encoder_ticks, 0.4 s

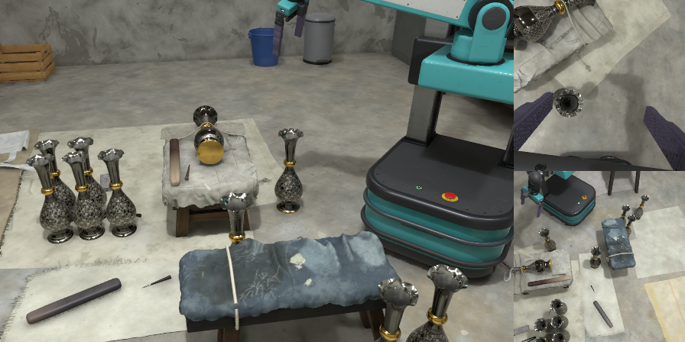R joints 65 102 34 -21 -93 -160, 208 -568 671, -26 -29 -92, -96 1 27, 128. Torso joints 278. Camera 1515 261 1023, -71 -52 -48, -59 81 0
2788,3213,34,1806,991,230,128,278

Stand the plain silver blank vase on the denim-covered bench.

2783,3203,33,1784,1022,248,128,278
